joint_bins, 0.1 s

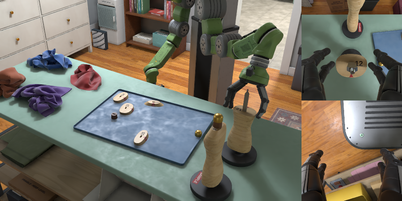R joints -8 -62 60 53 164 60 82, 179 -182 447, 0 0 -100, 0 100 0, 126, tips 18 -74 147, 18 74 147, -18 74 147, -18 -74 147. L joints 72 22 75 27 69 -128 96, 346 724 988, 46 19 -87, 39 -92 0, 99, tips 18 58 147, 18 -57 147, -18 -50 148, -18 50 148. Torso joints 580. Base. Camera 1110 1413 1627, -43 -74 -52, -86 51 -1

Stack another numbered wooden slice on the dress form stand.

128 128 128 128 128 128 128 255 128 128 128 128 128 128 128 128 128 128 128 128 128 128 128 128 128 128 128 197 128 127 128 128 130 128 128 128 128 128 129 127 128 128 128 128
